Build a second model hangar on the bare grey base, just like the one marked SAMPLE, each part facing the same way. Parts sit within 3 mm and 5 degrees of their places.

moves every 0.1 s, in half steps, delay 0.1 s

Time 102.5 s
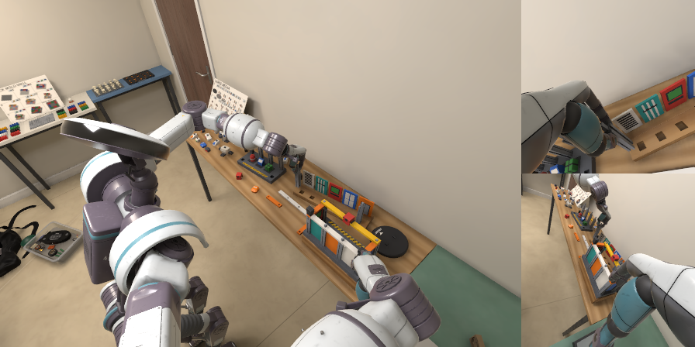C543 R551679327500600500512500599119t521486652i530630654m506630654e462609236 L522719497503600505437506422005t522461653i525427655m509445579e404660536

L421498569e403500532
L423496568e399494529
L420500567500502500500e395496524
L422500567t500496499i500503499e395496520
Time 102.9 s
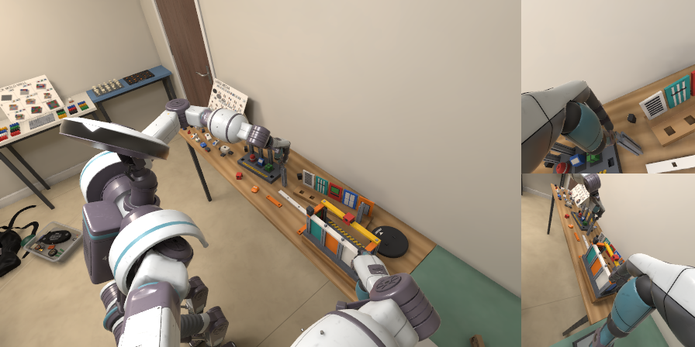C543 R551679327500600500512500599119t521486652i530630654m506630654e462609236 L507718510502600505436505423000t523452651i526435652m509445579e388659541

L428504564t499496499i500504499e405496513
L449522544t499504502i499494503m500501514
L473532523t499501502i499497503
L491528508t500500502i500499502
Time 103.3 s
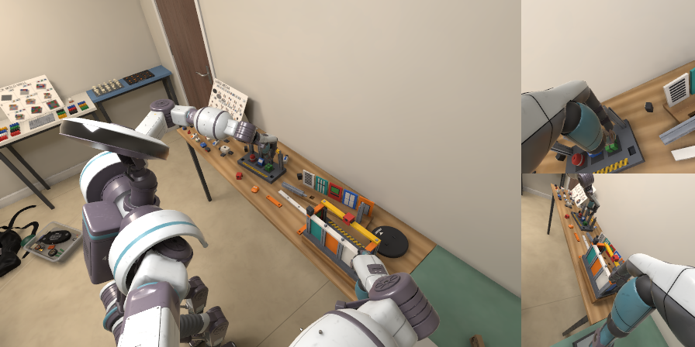C543 R551679327500600500512500599119t521486652i530630654m506630654e462609236 L493722522502600505436505424000t522455653i525431655m509446590e367660544

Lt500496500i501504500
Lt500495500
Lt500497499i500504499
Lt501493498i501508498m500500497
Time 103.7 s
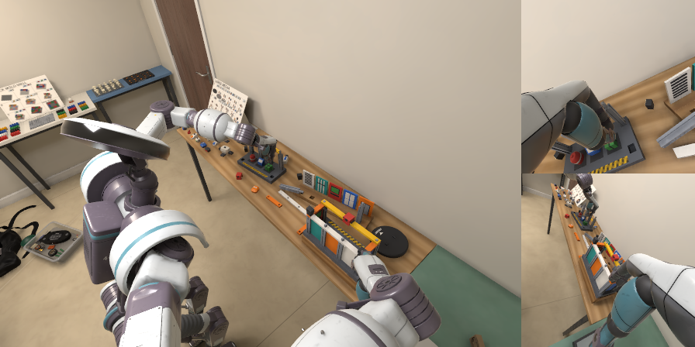C543 R551679327500600500512500599119t521486652i530630654m506630654e462609236 L493723522502600505436505424000t522451653i525434655m509446592e367661544

Lt501494498i501507498m500501496
L500486500t500497499i500504499
L500462500t500505500i499493500m500500501
L512456488501500502500t500514500i498482501m500499503
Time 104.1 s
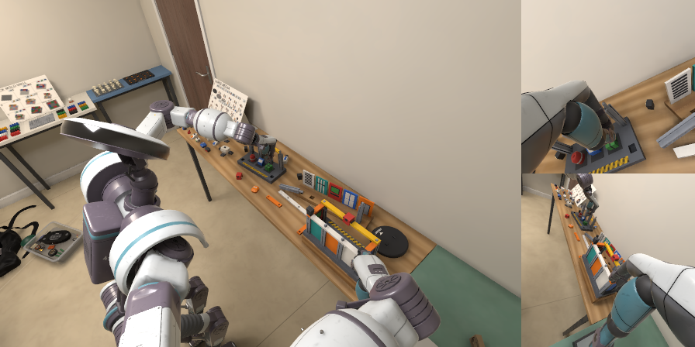C543 R551679327500600500512500599119t521486652i530630654m506630654e462609236 L493720522502600505436505423000t521453653i525435655m509446589e367660544

L531472467504498505500t500516500i497481501m500499504
L551502447507496510500i498486500e596494489
L563532440509494511500e618502481
L568548435510494513500e626512473
